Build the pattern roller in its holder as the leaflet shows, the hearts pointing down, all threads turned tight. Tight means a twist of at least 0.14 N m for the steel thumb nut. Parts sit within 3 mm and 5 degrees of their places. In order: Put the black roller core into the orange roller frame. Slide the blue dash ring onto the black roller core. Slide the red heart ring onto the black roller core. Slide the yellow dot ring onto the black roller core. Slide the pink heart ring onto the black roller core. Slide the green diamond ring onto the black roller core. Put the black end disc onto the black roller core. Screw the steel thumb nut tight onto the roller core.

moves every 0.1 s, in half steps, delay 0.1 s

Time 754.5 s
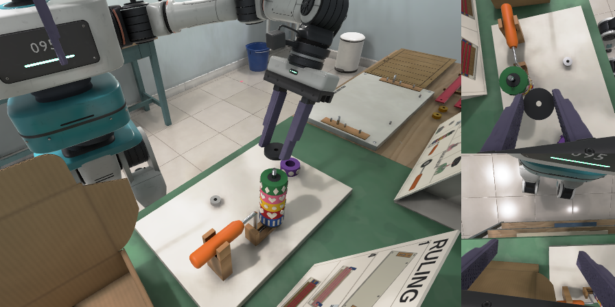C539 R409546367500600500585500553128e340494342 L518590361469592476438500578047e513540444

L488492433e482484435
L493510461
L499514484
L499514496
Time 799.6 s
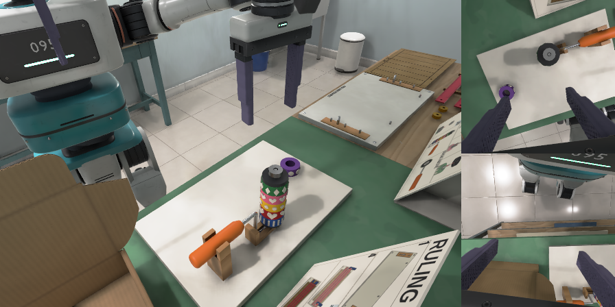C539 R409546367500600500585500553128e340493342 L516572367501600499415500447090e509531438

hold
hold
hold
hold
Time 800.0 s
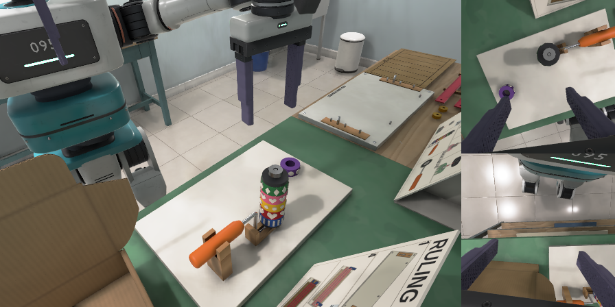C539 R409546367500600500585500553128e340493342 L516572367501600499415500447090e509531438

done
